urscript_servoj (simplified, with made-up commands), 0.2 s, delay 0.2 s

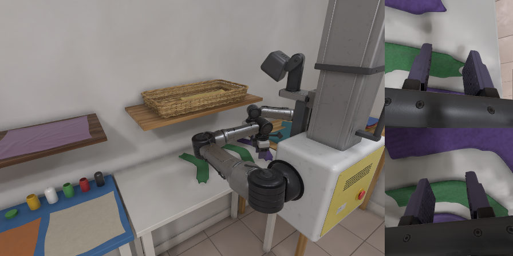R joints 82 45 -79 100 87 -89 -57, 549 -214 65, 5 11 -99, -93 -36 -9, 42. L joints 85 0 -85 105 81 -90 -17, 375 -136 66, 6 -11 -99, -85 51 -11, 43. Torso joints 340. Base. Camera -268 648 664, 79 -45 -41, -51 -86 -4
right: servoj([1.4373, 0.7827, -1.3852, 1.7375, 1.5196, -1.5562, -0.9960])
right: rq_move(140)
left: servoj([1.4780, 0.0078, -1.4861, 1.8301, 1.4203, -1.5788, -0.3042])
left: rq_move(140)
set_torso([0.340])
set_base([0.000, 0.000, 0.0000])

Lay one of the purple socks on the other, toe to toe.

right: servoj([1.4677, 0.6141, -1.4269, 1.3463, 1.4714, -1.6227, -1.2407])
left: servoj([1.4904, -0.1940, -1.5252, 1.5696, 1.4806, -1.6246, -0.3907])
